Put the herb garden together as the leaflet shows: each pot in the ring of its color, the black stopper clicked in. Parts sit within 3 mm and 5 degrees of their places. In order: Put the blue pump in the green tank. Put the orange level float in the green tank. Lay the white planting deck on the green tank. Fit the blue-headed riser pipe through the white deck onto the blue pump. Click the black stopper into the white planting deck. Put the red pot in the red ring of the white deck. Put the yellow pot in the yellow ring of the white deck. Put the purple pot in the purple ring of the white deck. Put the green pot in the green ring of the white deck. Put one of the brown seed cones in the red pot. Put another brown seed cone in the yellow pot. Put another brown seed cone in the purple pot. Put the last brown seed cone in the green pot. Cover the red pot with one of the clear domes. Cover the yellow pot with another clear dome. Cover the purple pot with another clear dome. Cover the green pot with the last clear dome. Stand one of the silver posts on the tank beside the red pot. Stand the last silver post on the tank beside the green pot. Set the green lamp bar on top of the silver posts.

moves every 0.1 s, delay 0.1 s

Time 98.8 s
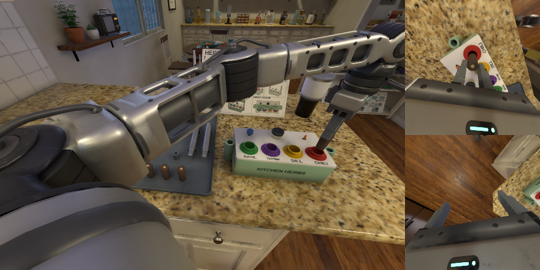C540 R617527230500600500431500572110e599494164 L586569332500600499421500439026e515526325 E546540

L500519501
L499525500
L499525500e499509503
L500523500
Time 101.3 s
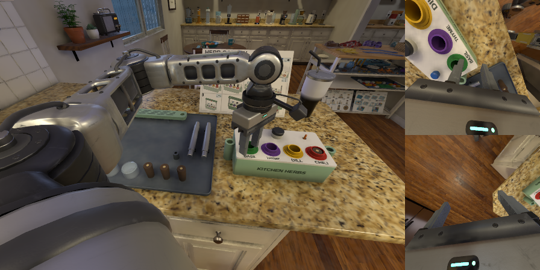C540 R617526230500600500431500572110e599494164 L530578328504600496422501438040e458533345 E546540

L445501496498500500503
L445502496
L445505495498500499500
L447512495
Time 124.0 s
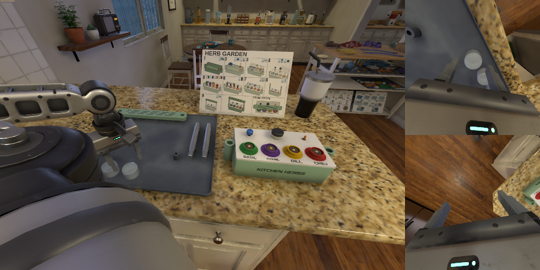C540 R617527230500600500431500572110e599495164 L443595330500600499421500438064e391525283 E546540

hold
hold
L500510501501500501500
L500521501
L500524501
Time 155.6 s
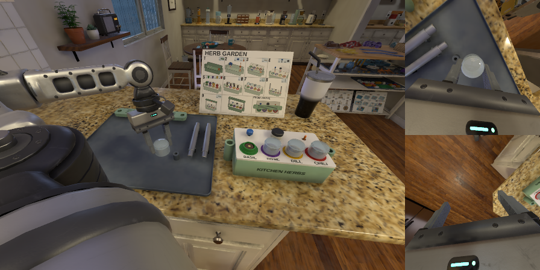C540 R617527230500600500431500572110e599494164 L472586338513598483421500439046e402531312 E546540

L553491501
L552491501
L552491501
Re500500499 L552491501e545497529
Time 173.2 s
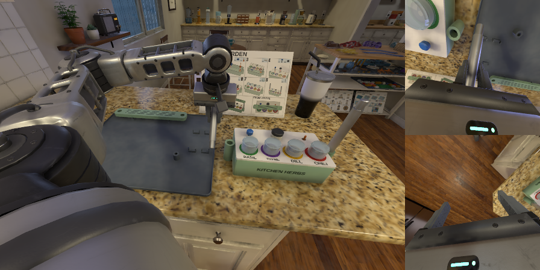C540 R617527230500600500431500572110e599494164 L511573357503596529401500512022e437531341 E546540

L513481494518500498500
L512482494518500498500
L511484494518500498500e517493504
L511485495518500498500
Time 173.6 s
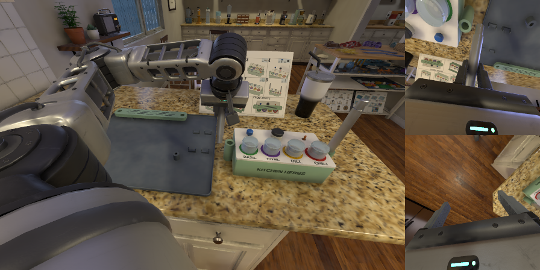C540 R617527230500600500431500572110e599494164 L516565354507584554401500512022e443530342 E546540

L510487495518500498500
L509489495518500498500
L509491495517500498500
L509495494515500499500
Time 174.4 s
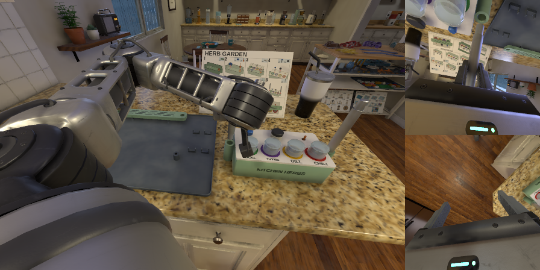C540 R617527230500600500431500572110e599494164 L524564350510557581401500512022e459527345 E546540

hold
hold
L500508500
L499515500500500501500
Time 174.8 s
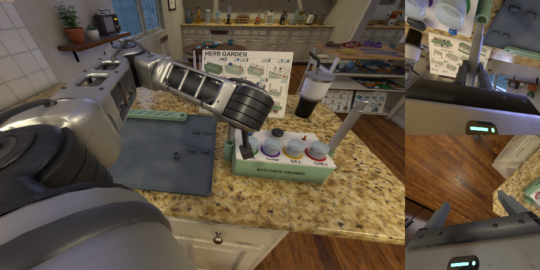C540 R617527230500600500431500572110e599494164 L524564350510557581401500512022e459527345 E546540

L499517501
L500515500
L500514500
L500511500
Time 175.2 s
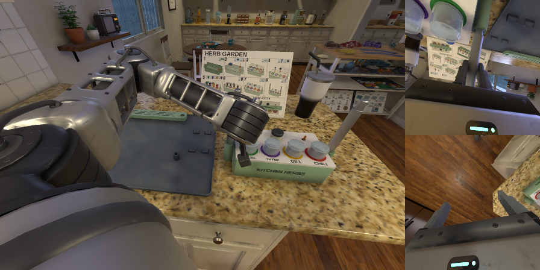C540 R617527230500600500431500572110e599494164 L524571350509557581401499512022e460531345 E546540

L500506500
hold
hold
L500500500500500500513
hold
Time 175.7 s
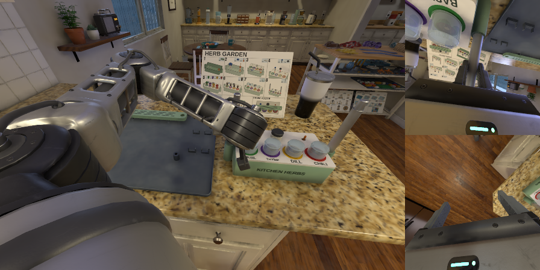C540 R617527230500600500431500572110e599494164 L524573350509557581401499512022e460532345 E546540

hold
hold
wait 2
L499493490e506491500
L497485479e513481500
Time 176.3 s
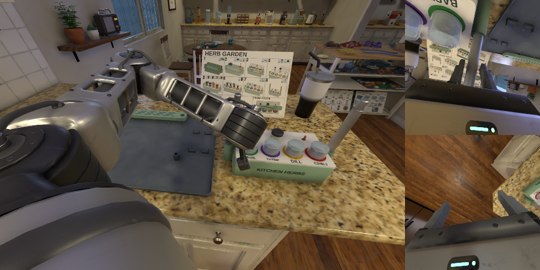C540 R617527230500600500431500572110e599494164 L524573350509557581401499512035e460532345 E546540

L493481473499498500500e517468498
L487482475498495499500e514461495
L484488483496490497500e507468495
L483496492493486495500e498481496
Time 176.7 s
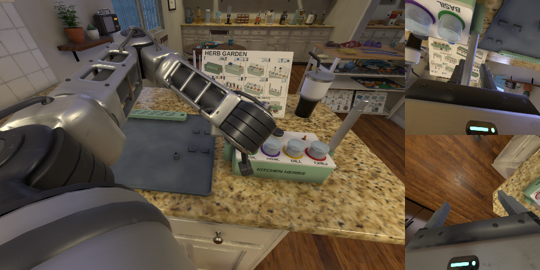C540 R617527230500600500431500572110e599494164 L521566340508558581400500509035e466520344 E546540

L482500498492484494500e490486497
L480502502493483494500e486485496
L477503506493483494500e477487496
L475505510492484494503e469492495
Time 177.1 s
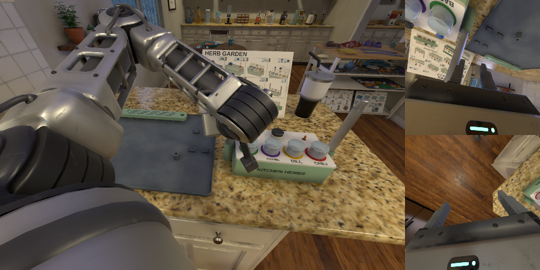C540 R617527230500600500431500572110e599494164 L513565338495566575401508486035e463512343 E546540

L473507515492484495500e462504497
L471509520493484495503e458514496
L469512525493485494500e452521493
L468513529493485494504e452525490
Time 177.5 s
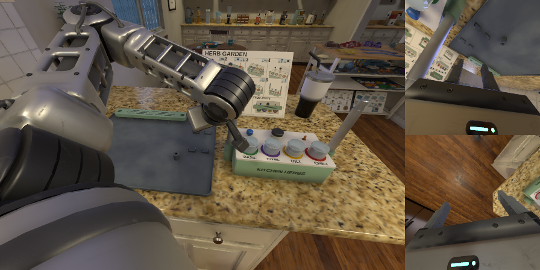C540 R617527230500600500431500572110e599494164 L501568344484575564409513461041e447513341 E546540

L466514533493484495500e456525487
L466515536493485495504e461524484
L466515537494485495500e467522484
L466515537494485495503e474519486
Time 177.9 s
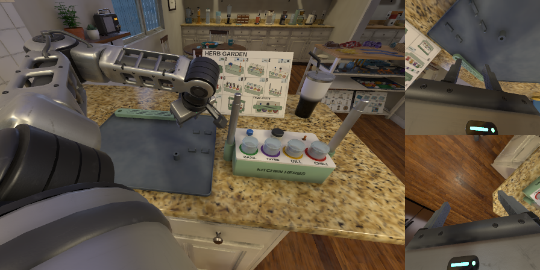C540 R617527230500600500431500572110e599494164 L487574358477583551422515440049e427524335 E546540

L466516536494486495500
L467515536494486494504
L467515537494485494500
L467515537494485495503
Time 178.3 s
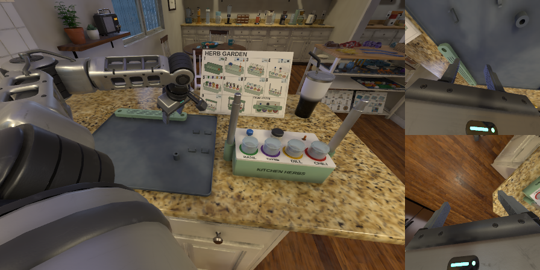C540 R617527230500600500431500572110e599494164 L472581374475590537438514422056e418531330 E546540

L467515537494485495500
L468514537494485495504
L468514537494486495500
L469514536494486495503
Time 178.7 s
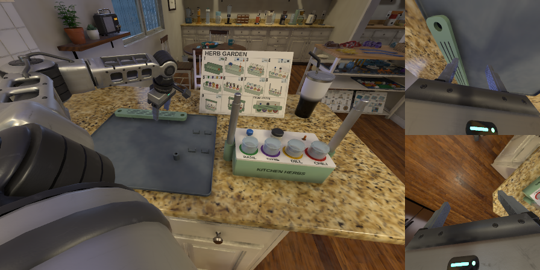C540 R617527230500600500431500572110e599494164 L457588391475595521459510409063e418531330 E546540

L472513534495487495500
L475512531495488495500
L478511527495489496500
L482509523496491497500
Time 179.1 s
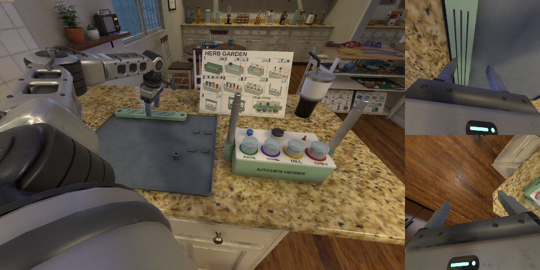C540 R617527230500600500431500572110e599494164 L444594405480598507479503402066e427529336 E546540

L489506516498495498500
L497502508500498499503
hold
L501500500
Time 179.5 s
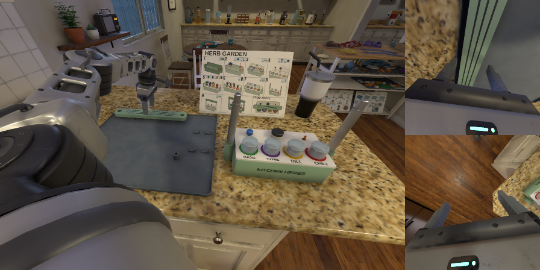C540 R617527230500600500431500572110e599494163 L438597412483598502488500401069e438531341 E546540

hold
hold
hold
L501508501
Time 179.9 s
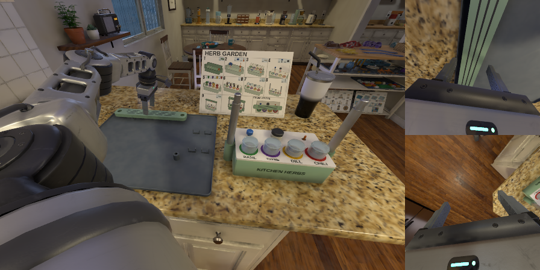C540 R617527230500600500431500572110e599494164 L438597412483598502488500401069e438531341 E546540

L501516502
L501519501
L500516500
L500509500
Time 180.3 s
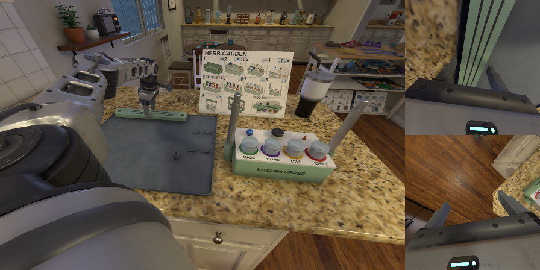C540 R617527230500600500431500572110e599494164 L439603413482598502488500401069e440533341 E546540

hold
L500501500
L500500500500501500471
L500500500
hold
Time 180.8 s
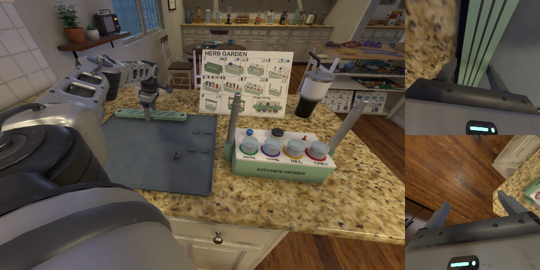C540 R617527230500600500431500572110e599494164 L439605413483598502488500401064e440534342 E546540

hold
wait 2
L503489498
L508477496
L520469489
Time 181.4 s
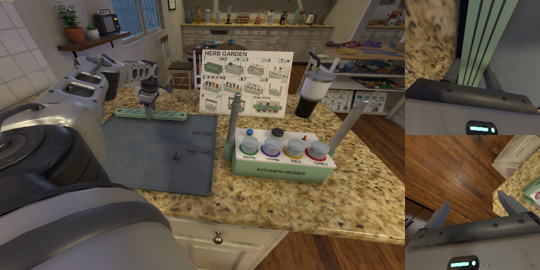C540 R617527230500600500431500572110e599494163 L439603412482598502487500401052e439533341 E546540

L531466482
L538467479
L540470478
L540471478
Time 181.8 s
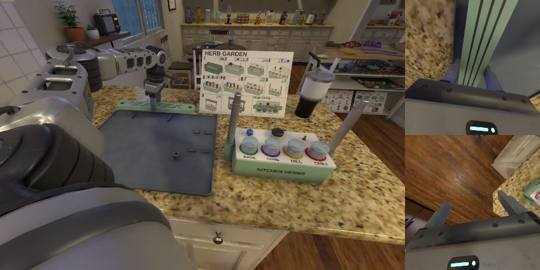C540 R617527230500600500431500572110e599494164 L451590406482598503488500401052e432528338 E546540

L540471478
L541472477
L541472477e511488504
L541472477e514484504
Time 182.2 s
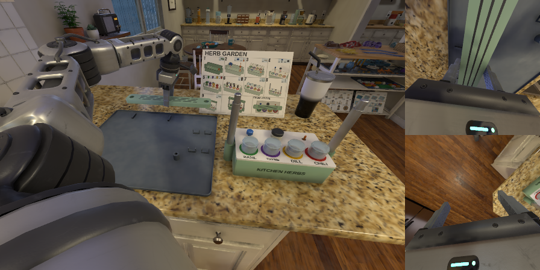C540 R617527230500600500431500572110e599494164 L468577396482598503488501401052e433525338 E546540

L541471478e517486505
L540471478e519487505
L540472477
L540472477
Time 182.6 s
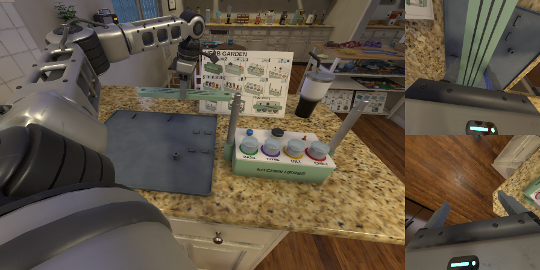C540 R617527230500600500431500572110e599494164 L486565386482598502488500401052e440519340 E546540

L541472478
L541472478500499500500
L540472477e529478499
L541474477e531469494
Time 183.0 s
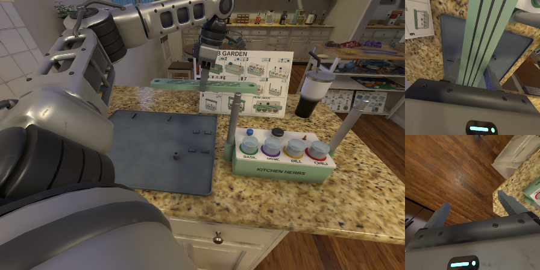C540 R617527230500600500431500572110e599494164 L504553376482598502488500401052e451513342 E546540

L542475477e534471492
L543478476e536475491
L544482476e537479489
L544486476e539484488
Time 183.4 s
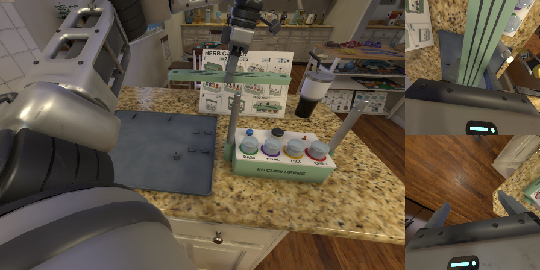C540 R617527230500600500431500572110e599494164 L522543366482598502489500401052e466501339 E546540

L545489475e540489487
L546494474e542489484
L547497474e543492481
L546500474e543499482
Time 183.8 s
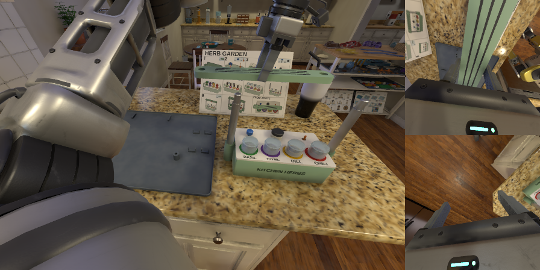C540 R617527230500600500431500572110e599494164 L542538355482598502489500401052e483495332 E546540

L544504475e541505482
L534508481e532507486
L523510487e521507491
L511506494e510504496
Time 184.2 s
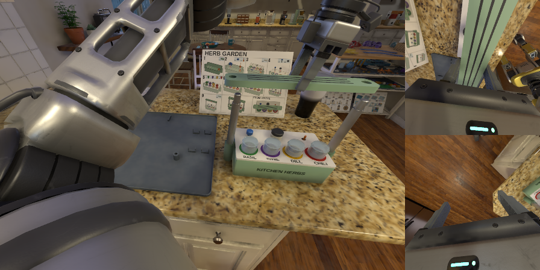C540 R617527230500600500431500572110e599494164 L560540345482598502489500401052e501496325 E546540

Le503501499
L500499500
hold
hold
L498502499499500500500
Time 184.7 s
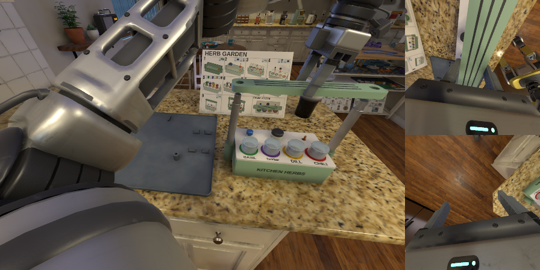C540 R617527230500600500431500572110e599494164 L563542343482598502489500401052e503497324 E546540

L497505498
L498507498
L500508499
L500508500
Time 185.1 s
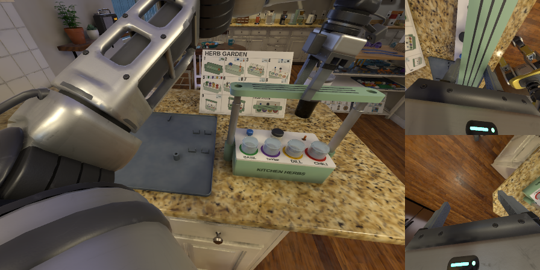C540 R617527230500600500431500572110e599494163 L562544342483598501489499401052e502498325 E546540

L500508500
L500509500
L500510501500501500500
L500510501
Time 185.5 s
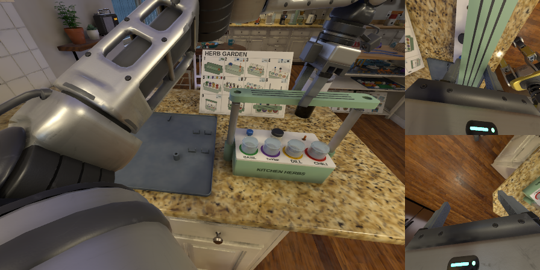C540 R617527230500600500431500572110e599494164 L562549343482598501488499401052e502499326 E546540

L500508500
L500505499
hold
hold
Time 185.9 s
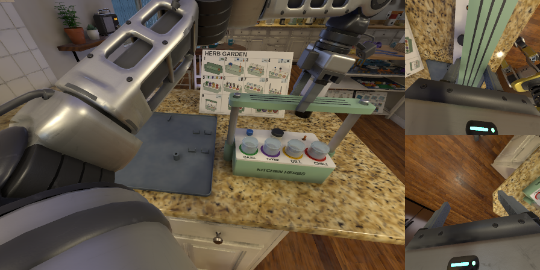C540 R617527230500600500431500572110e599494164 L562552343482598502488499401052e501501327 E546540

hold
L500500500500500500512
hold
hold
hold
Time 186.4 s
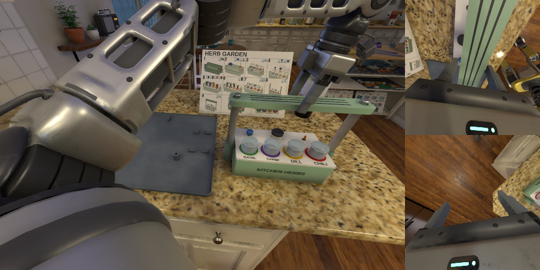C540 R617527230500600500431500572110e599494164 L562552343482598502488499401064e501501327 E546540

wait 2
L500489500
L498478498
L486478487e484483499
L473484476e468477504
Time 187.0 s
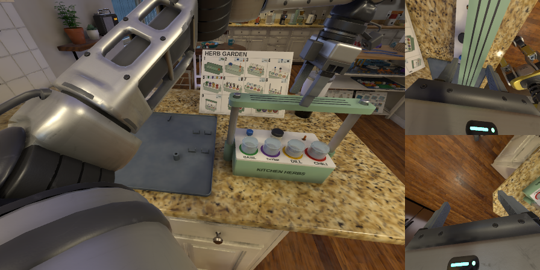C540 R617527230500600500431500572110e599494164 L561546342483598501488499401064e501499326 E546540

L464490470e460471500
L462495467e461460487
L462498466e464456475
L463498468e468460471
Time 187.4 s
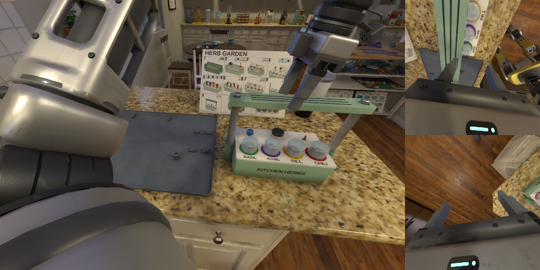C540 R617527230500600500431500572110e599494164 L546542328483598502487500401064e486486325 E546540

L470499474e474472475
L478499482e482482482
L489500491e491491490
L497500497
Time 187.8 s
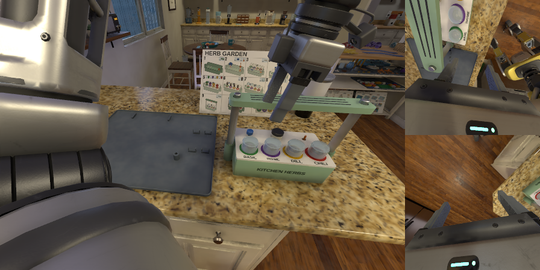C540 R617527230500600500431500572110e599494164 L535541319483598502488500401064e474473315 E546540

hold
hold
hold
hold
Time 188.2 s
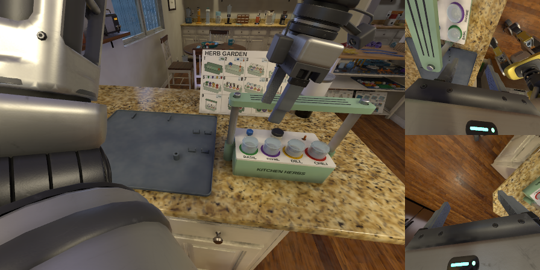C540 R617527230500600500431500572110e599494164 L534542318482598502488499401064e474472314 E546540

hold
hold
hold
hold
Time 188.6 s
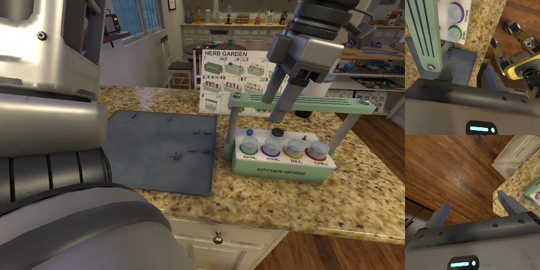C540 R617527230500600500431500572110e599494164 L534542318482598502488499401064e474472314 E546540

done
